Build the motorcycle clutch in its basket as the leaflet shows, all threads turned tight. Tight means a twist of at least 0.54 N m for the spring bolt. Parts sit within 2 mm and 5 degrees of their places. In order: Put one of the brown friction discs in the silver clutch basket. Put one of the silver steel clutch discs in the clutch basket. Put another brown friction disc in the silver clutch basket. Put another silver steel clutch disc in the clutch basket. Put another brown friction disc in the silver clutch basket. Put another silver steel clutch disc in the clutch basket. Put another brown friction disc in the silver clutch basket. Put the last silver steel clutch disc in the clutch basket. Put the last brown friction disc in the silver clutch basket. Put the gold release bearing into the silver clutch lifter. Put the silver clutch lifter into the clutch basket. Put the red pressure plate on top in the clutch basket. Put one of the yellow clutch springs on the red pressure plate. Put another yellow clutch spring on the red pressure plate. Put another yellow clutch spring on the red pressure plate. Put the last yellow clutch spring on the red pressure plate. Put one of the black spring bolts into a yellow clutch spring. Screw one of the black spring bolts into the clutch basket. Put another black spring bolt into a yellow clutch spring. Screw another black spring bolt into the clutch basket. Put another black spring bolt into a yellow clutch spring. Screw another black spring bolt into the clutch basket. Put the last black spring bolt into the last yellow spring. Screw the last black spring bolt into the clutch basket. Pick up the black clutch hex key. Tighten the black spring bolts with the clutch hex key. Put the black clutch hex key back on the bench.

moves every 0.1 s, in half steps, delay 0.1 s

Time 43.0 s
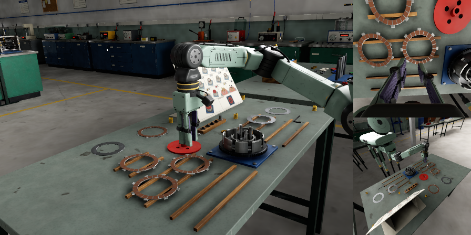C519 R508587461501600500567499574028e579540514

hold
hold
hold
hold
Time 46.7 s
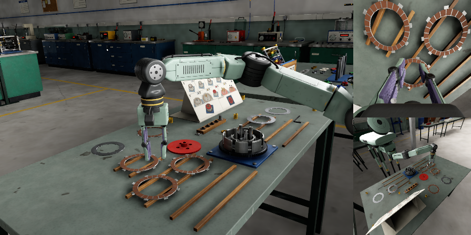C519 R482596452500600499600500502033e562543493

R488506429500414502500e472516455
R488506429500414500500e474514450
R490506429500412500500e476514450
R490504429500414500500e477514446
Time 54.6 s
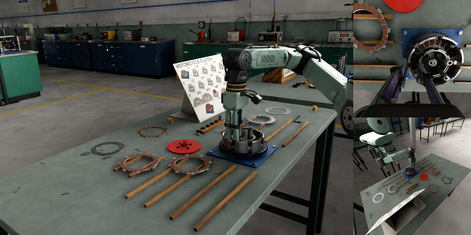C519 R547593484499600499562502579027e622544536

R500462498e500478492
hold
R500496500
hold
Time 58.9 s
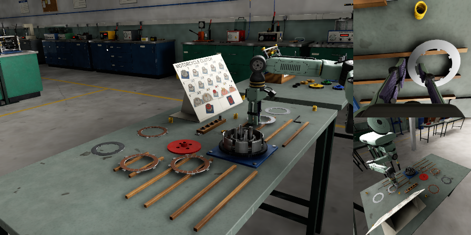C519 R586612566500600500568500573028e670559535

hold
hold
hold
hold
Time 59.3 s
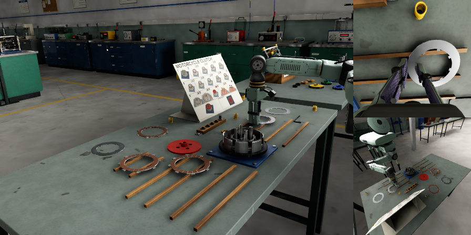C519 R586612566500600500568500573023e670559535

hold
hold
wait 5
R502502502
hold
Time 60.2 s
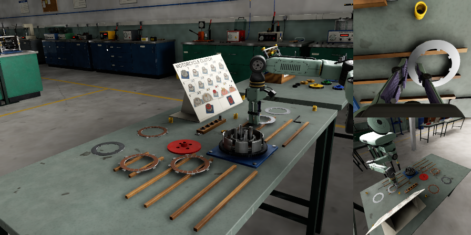C519 R586612566500600500568500573022e670559535

hold
hold
R499482496500502500500
R494462489500508500500
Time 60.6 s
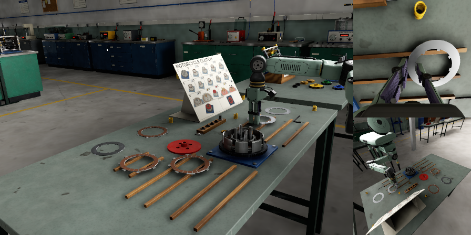C519 R586611566500600500568500573022e670559535

R476454462500524500500
R456458433500540500500
R444460415500550498500e467454501
R443460410500554498500e459448500
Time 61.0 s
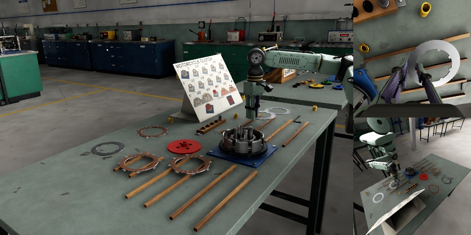C519 R579602556500600500583500556022e668554535

R442460408500554500500e455452499
R441460410498554500500e453452497
R440460408498556500500e445460499
R442464408500554500500e440478504
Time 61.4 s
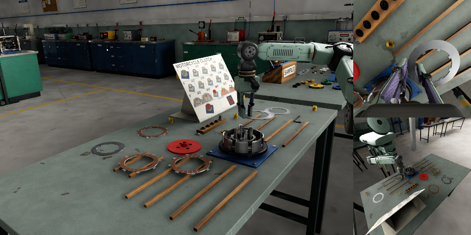C519 R567593536501600500598499518022e658543535

R440468404500556500500e432486506
R438474405500558500500e424488505
R440484408498556500500e424498505
R446490415498552502500e423500501
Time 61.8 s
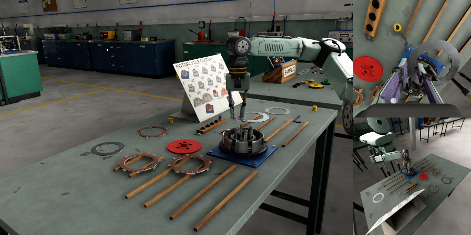C519 R552587513501600500596499471022e638538535

R458494435500540502500
R473496457500528500500
R488498480498514500500
R494500493
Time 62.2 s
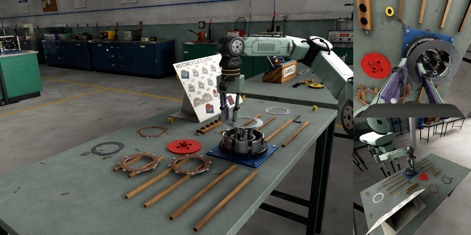C519 R546586503500600500587500451022e630537534

R500500500
hold
hold
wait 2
R500516500
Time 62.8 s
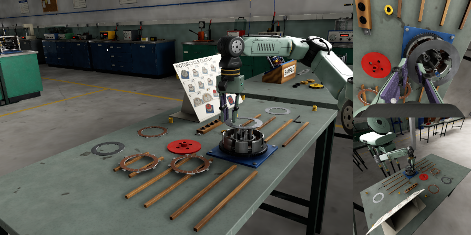C519 R546586502500600500587500451022e630536534

R500532500500500498500
R498536500
R498532500
R500528500
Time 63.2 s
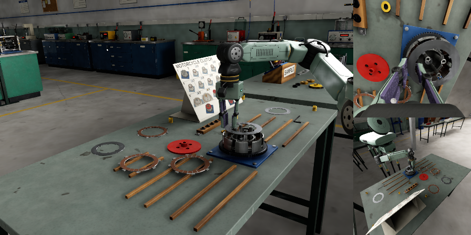C519 R545593503501600500587499451022e629540536

R502524500
R500512500
hold
hold
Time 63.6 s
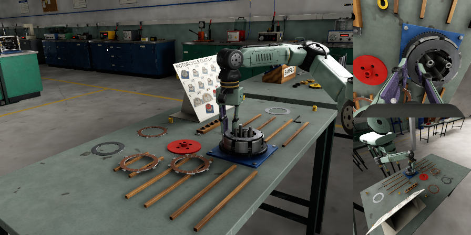C519 R545597503501600500587499451022e629541536

hold
hold
R500500500500500500510
R500500500500500500505
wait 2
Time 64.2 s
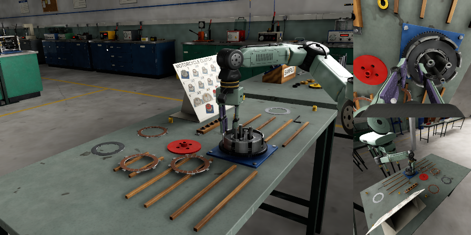C519 R545597503501600500587499451027e629541536

hold
hold
R500490500
R500470500
R500456500
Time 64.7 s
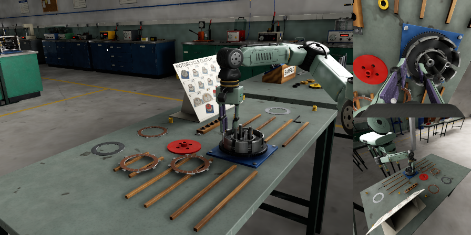C519 R545595503501600499587499451027e629541536

R500456500e502474489
R500470500e502480491
R500486500
hold
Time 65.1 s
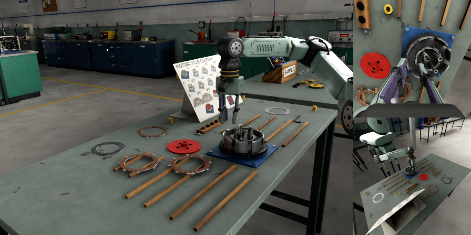C519 R545587503500600500587499451027e629537534

hold
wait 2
R480504492500476500505
R459506480500450500500
R443510471500432500500
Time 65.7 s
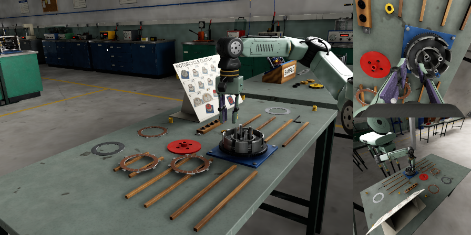C519 R544587502500600500590499457027e627538535

R436510468500422500500e423526495
R434510466500416500500e420524488
R432512465500414502500e423526485
R432512465500416502500e425528481
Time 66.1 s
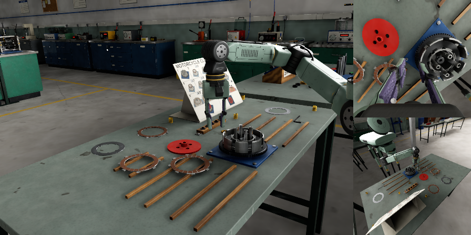C519 R531589495501600500599499512032e611543533

R432510465500416502500e426524476
R434510466500416502500e431522473
R434512465500414502500e430522469
R434512466500418502500e436520466
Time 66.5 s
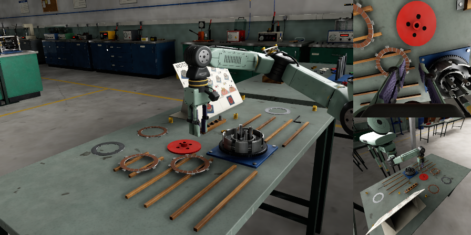C519 R514592486501600500566499575032e590550526

R434512466500418502500e437518462
R434510466500416502500e438516457
R432510467500416502500e442514455
R432510467500416502500e443512450
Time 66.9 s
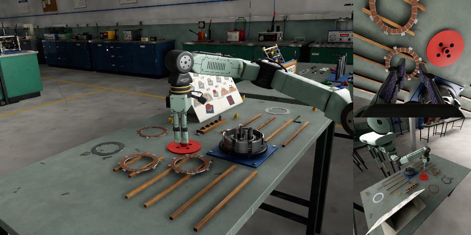C519 R501594480501600500517500599032e580553519

R432510465500414502500e444510446
R432512465500416502500e450506443
R434512466498418502500
R445508472500432502500
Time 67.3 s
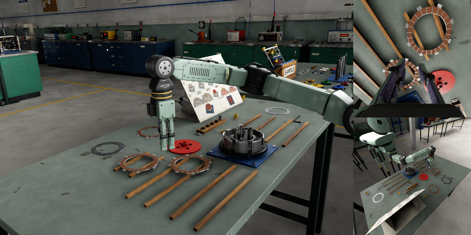C519 R487597472501600500455500589032e567555507

R459506480500448502500
R477502488500470502500
R491500498
hold
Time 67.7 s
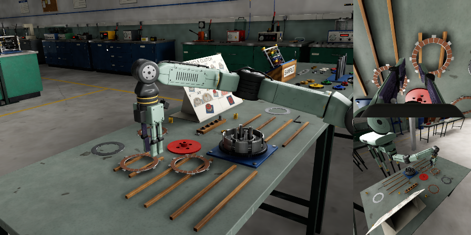C519 R478598467501600500424501565032e560557497

R500500500500500502500
R500500500
hold
hold
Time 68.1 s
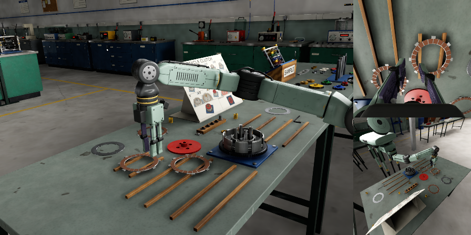C519 R477598468500600500424500565032e560557498

R500518500
R498538500
R498548500e504518509
R498550500
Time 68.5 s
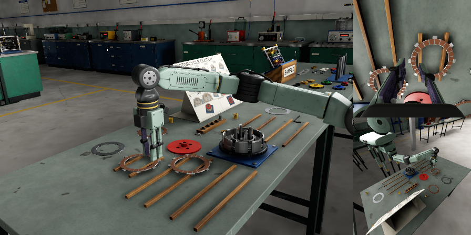C519 R477604468500600500424500565032e560559498

R500540500
R500530500498500500500
R500516500
hold
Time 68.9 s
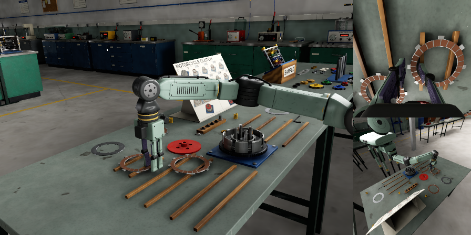C519 R477611468500600500424500565032e560563500

R500502500500500500481
hold
hold
hold
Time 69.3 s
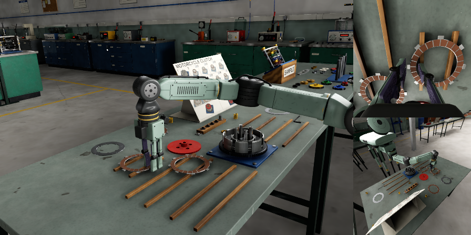C519 R477611468499600500424500565027e561563500

hold
hold
hold
hold
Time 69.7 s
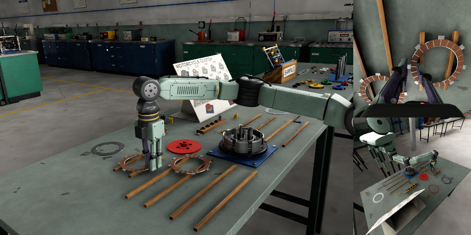C519 R477611468500600500424500565022e561563500

hold
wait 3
R504482499500502500500
R513464502500508500500
R541456510500526500500
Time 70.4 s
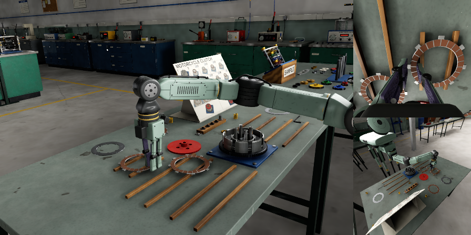C519 R478609468500600500425500566022e561562501

R571460518500546498500e549476559
R593460524500558498500
R601458524500562498500
R600460522500562498500e576462562
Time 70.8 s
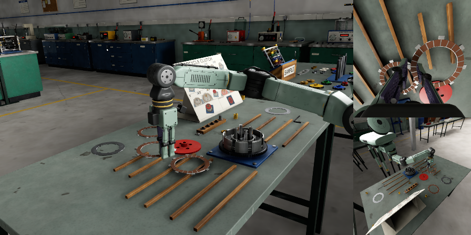C519 R494600472499600500452499588022e574557515

R603460524500564498500e587442556
R605460524498566498500e587446548
R607460523497566496500e591458545
R607466525497566496500e592466539
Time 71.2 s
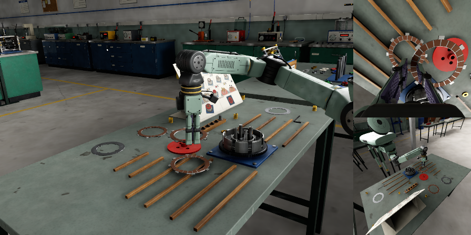C519 R516591477498600500499500600022e594546527

R605474526500566498500e595470534
R601482524500564498500e590486531
R592490522499560496500e583494526
R573496516499546496500
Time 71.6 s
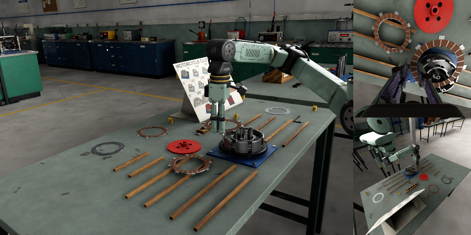C519 R536586481498600500541500591022e609543533

R551496512500532498500
R526498505500516498500
R507500503
R500500500
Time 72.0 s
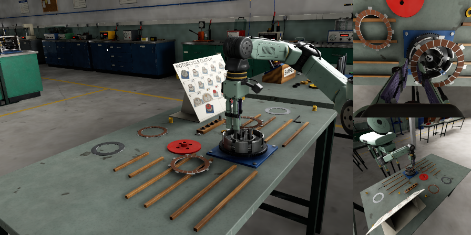C519 R547586484499600500562501578022e620542535

hold
hold
hold
hold
R500520500
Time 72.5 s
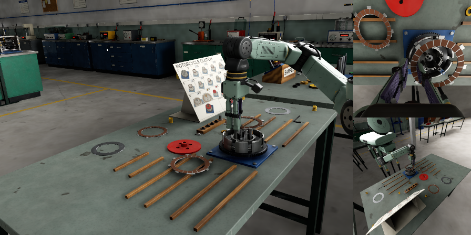C519 R547586484500600500562500578022e620542535

R500540500
R500544500500500502500
R500538500
R500534500
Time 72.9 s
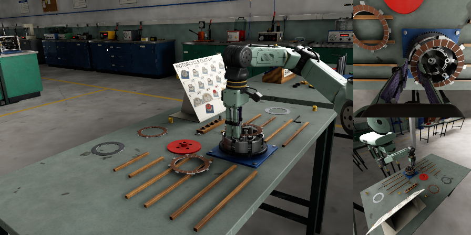C519 R548594484499600500562500578022e620545536

R500528500e500508502
R500516500e502500500
hold
hold
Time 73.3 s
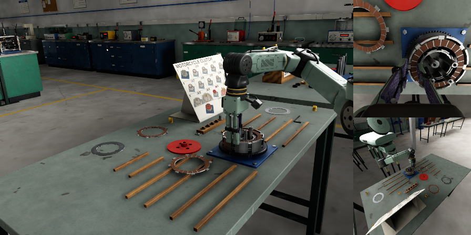C519 R547598484499600500562501578022e620547537

hold
hold
R500500502500500500510
R500500502500500500505
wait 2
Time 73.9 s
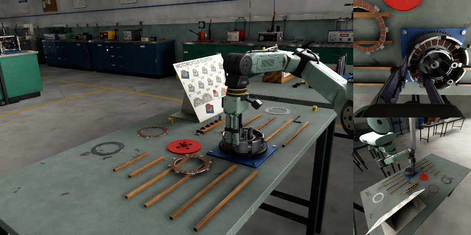C519 R547598484499600500562501578027e621547537

hold
hold
R500486500
R500464500
R500450500
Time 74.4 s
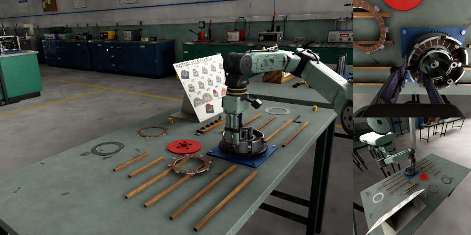C519 R547597484499600500562501578027e621547537

R500448500
R500462500
hold
R500498500
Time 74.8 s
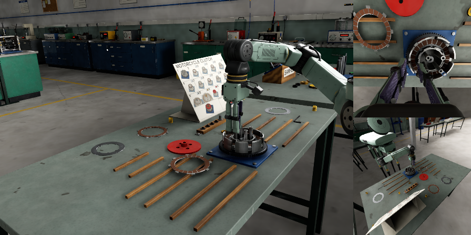C519 R548587484499600500562501578027e621543536

hold
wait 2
B501501500
B507506500
B516514501
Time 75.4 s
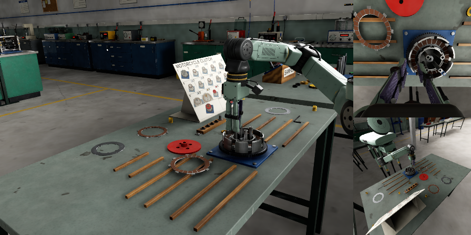C519 R547587484499600500562501578027e619543535

B525521501
B532527501
B538532501
B542536501
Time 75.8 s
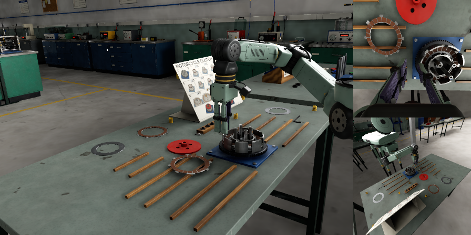C519 R535587480499600500562501579027e608543532

B544538502
B546539502
B545539502
B544538501
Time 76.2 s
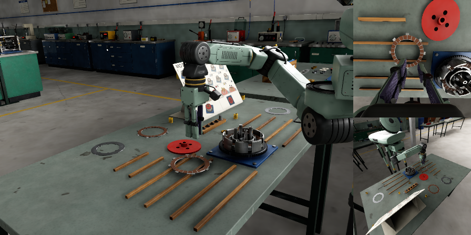C519 R510587472499600500561501579027e583543524

B540534501
B536530501
B530525501
B522519501
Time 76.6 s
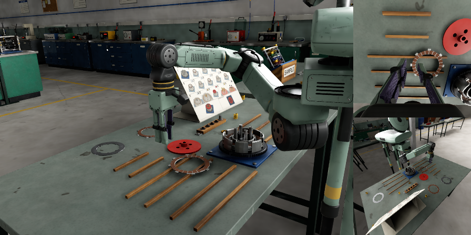C519 R485587463499600500561501579027e556543515

R502498500500500500500 B513512501
B506505500
hold
hold
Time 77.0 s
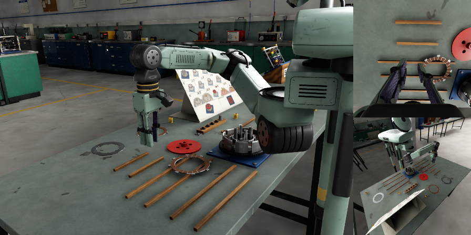C519 R479587461499600500561500579027e551543513

hold
hold
hold
hold
